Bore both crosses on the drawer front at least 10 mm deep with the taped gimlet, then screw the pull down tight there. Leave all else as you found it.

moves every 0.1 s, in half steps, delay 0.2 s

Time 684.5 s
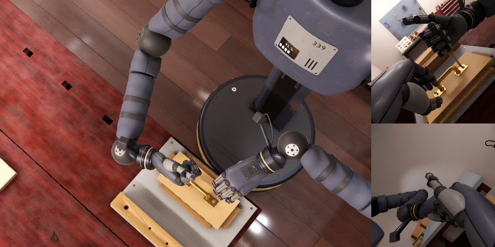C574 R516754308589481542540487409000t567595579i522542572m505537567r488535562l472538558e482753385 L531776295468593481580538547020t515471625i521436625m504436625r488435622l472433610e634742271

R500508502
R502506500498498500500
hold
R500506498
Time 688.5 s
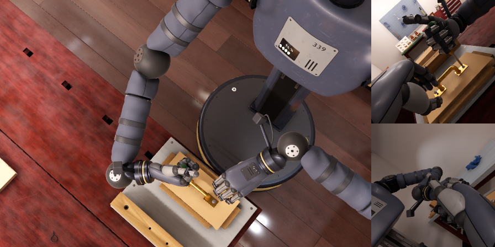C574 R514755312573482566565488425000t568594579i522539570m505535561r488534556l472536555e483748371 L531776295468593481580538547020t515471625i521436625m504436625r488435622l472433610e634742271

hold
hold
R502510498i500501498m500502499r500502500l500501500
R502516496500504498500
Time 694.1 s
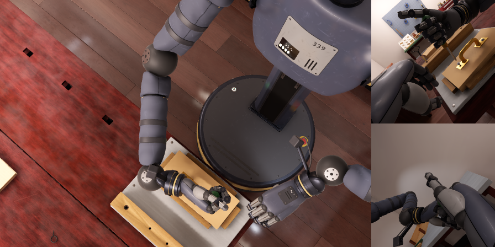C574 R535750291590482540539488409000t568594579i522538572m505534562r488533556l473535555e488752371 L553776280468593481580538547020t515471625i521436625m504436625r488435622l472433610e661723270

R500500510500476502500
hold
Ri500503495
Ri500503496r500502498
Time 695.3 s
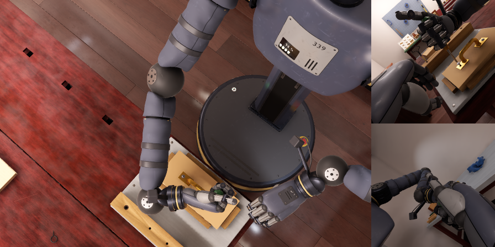C574 R535751295572482567566489426000t568594579i522537570m505533559r488533553l472535552e492745357 L553776280468593481580538547020t515471625i521436625m504436625r488435622l472433610e661723270

R498504500
R500506500
R500508500i500502500m500502501r501501502l500501501
R500506500500498500500
Rm500502501l500501501
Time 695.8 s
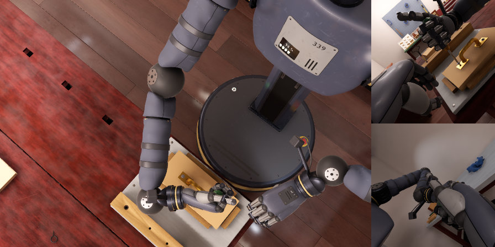C574 R535752295572482567566489426000t568594579i522537570m505533559r488533553l472535552e492745357 L553776280468593481580538547020t515471625i521436625m504436625r488435622l472433610e661723270

Ri500501499m500502501r500501501l500501501
Ri500501499r500501501
Rl500501501
Ri501501492m500503492r500502494l499501495
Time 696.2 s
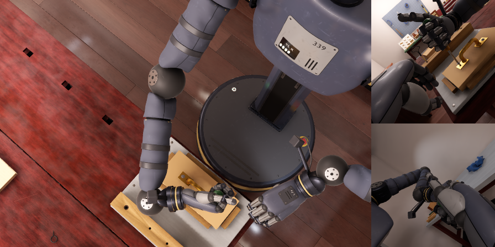C574 R535752295572483567566489426000t568594579i522538572m505534562r488533556l473535555e492744356 L553776280468593481580538547020t515471625i521436625m504436625r488435622l472433610e661723270

hold
R500504500
R496504498i500502494
R494504498
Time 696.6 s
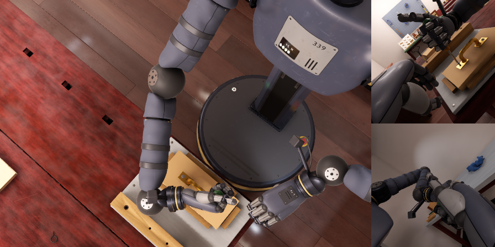C574 R535752295572483567567489426000t567594579i522538570m506534560r488533554l472535553e492745356 L553776281468593481580538547020t515471625i521436625m504436625r488435622l472433610e661723270

hold
hold
hold
R498508498
R500510496500506500500
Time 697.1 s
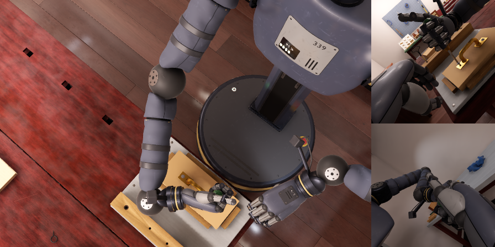C574 R534752295572482567567489426000t567594579i522538570m506533559r488533553l472535552e493744356 L553776281468593481580538547020t515471625i521436625m504436625r488435622l472433610e661723270

R508510488500534500500e477528556
R514510480500562500500
R512510474500580498500r500502497
R508510468500588498500
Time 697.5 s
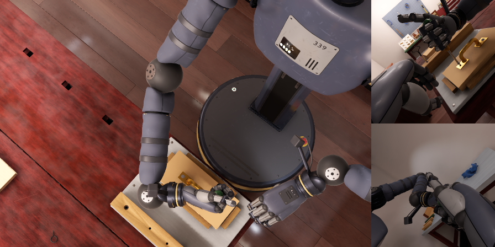C574 R537752294582483555554489416000t568594579i522538570m506533559r488533553l473534552e490747360 L553776281468593481580538547020t515471625i521436625m504436625r488435622l472433610e661723270

R504510464502592498500
R498508462502592498500e551554609
R492508464500592498500e575552591
R486508466498592498500e613554573
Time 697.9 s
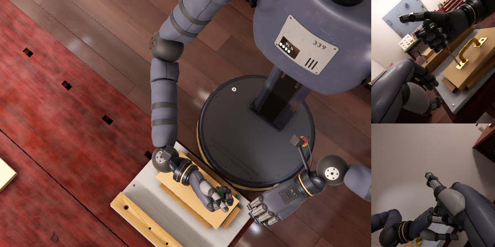C574 R540752285598483496494489401000t568594579i522538570m506533559r488533553l473535552e491760387 L553776281468593481580538547020t515471625i521436625m504436625r488435622l472433610e661723270

R480508468498592498500e655552552
R476506472498590498500e706538528
R478504480500568498500
R486496492502532498500
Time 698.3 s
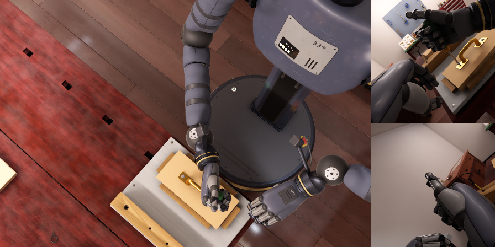C574 R537752276575482437434488426000t567594579i522538570m506533559r488533553l472534552e512770402 L553776281468593481580538547020t515471625i521436625m504436625r488435622l472433610e661723270

R498490504500486500500
R508492516498444500500
R510498526500420500500i500501500m500502501r500501502l500501501
R510502532502412500500
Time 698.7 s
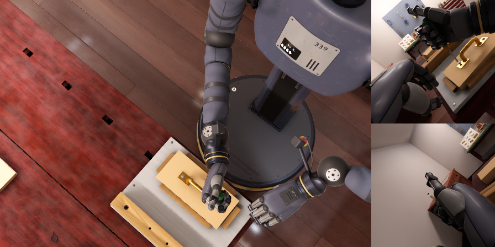C574 R536751274568482429427488433000t567594579i522537570m506533559r488533553l472535552e528772403 L553776280467593481580538547020t515471625i521436625m504436625r488435622l472433610e661723270

R510502532502410500500i500502494m500504495r500502497l500502498
R506502532502408500500
R500500534500408502500
R490498534500408502500
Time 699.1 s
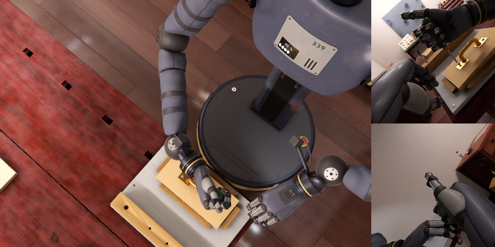C574 R539751283597481484482489402000t567594579i522538570m506534560r488533554l473535553e495764395 L553776280468593481580538547020t515471625i521436625m504436625r488435622l472433610e661723270

R484498532500410500500
R482500528500412500500
R486500522500426502500
R492504512500460502500
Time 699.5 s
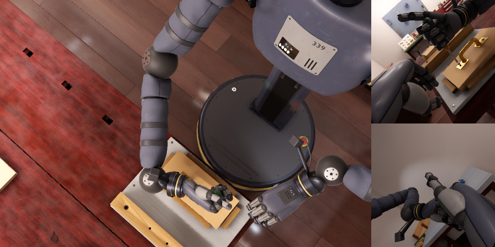C574 R536751292587481546545489411000t567594579i522537570m506533559r488533553l473535552e488752372 L553776280468593481580538547020t515471625i521436625m504436625r488435622l472433610e661723270

R498508506498486500500
Ri500501500m500502501r500501502l500501501
hold
hold
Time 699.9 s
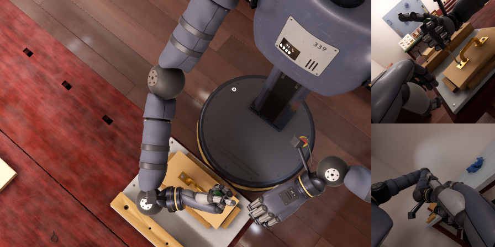C574 R534752295572482567566488426000t567594579i522537570m506533559r488533553l473535552e492744356 L553776280468593481580538547020t515471625i521436625m504436625r488435622l472433610e661723270

Ri500502493m500504494r500502495l499501497
R502498502
R500492502
R500490502
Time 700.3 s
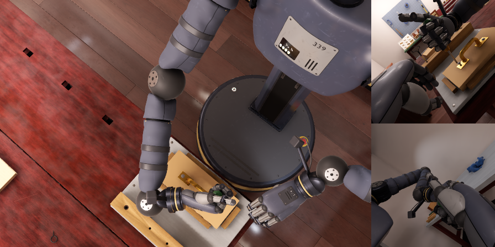C574 R534752295572483567566488426000t567594579i522538571m505534560r488533553l472535552e493744355 L553776280468593481580538547020t515471625i521436625m504436625r488435622l472433610e661723270

R500494502
R500498502502500500500r500502498
hold
hold
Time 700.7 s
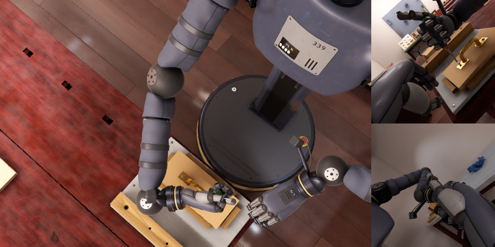C574 R534751295572482567566489426000t567594579i522537570m505533559r488533552l472535552e492744356 L553776280468593481580538547020t515471625i521436625m504436625r488435622l472433610e661723270

R502500502
R502502504
R502504504
R500506502
R500508500
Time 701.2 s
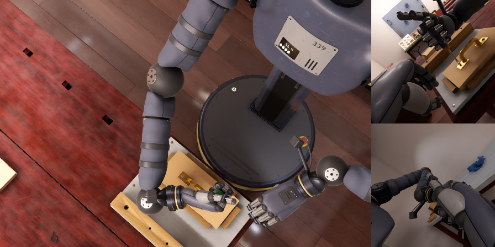C574 R534751296572481567566489426000t567594579i522537570m505533559r488533553l472535552e492745357 L553776280468593481580538547020t515471625i521436625m504436625r488435622l472433610e661723270

R502510496500506500500i500501500m500502501r500501502l500501501
R508510488500534500500
R514510478502564498500i500501499l500501501
R514510472502582496500i500501499m500502501r500501501l500501501
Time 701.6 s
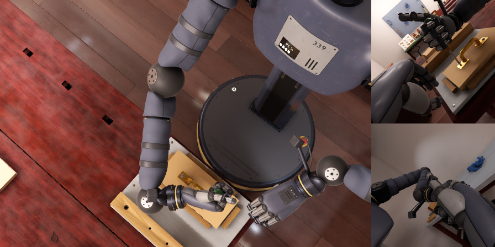C574 R535752296573482566565489425000t567594579i522537570m506533560r488533553l472534552e492745357 L553776281468593481580538547020t515471625i521436625m504436625r488435622l472433610e661723270

R510508468502590496500i500502492m500504494r500502495l499502496
R506508464502592496500e535560620
R500508462500592496500e557554605
R492508464500592496500
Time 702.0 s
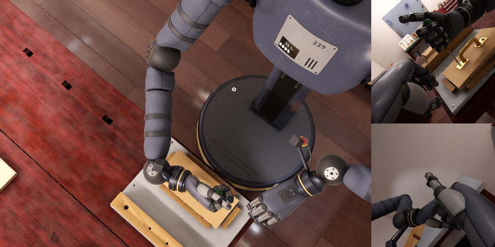C574 R539752289597483519517488402000t567594579i522538572m506534562r488533555l473535554e490758382 L553776281468593481580538547020t515471625i521436625m504436625r488435622l472433610e661723270

R486508464500592496500
R480508466500592498500
R478506470500590498500
R480502480500564498500e672516504
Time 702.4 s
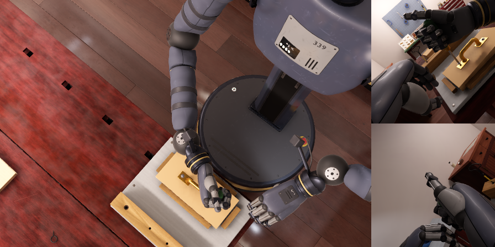C574 R539752279588482455453488413000t567594579i522538570m506533559r488533553l473534552e506768400 L553776281468593481580538547020t515471625i521436625m504436625r488435622l472433610e661723270

R488494494500526498500
R500492506498478498500
R510494518498438498500
R510500528500418500500
